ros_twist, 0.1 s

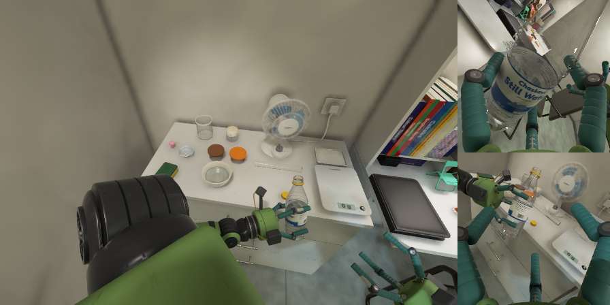R 449 23 181, 2 100 0, 62 -1 79, 102. L 441 180 112, 94 -35 1, -6 -15 99, 85. Camera 96 67 663, 40 58 -71, 82 -57 0

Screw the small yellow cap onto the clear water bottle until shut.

right_twist: {linear: {x: 0.025, y: 0.114, z: -0.125}, angular: {x: 0.00, y: -0.31, z: 0.07}}
right_gripper: {position: 0.102}
left_twist: {linear: {x: 0.035, y: -0.102, z: 0.006}, angular: {x: 0.59, y: -0.19, z: -0.26}}
left_gripper: {position: 0.080}
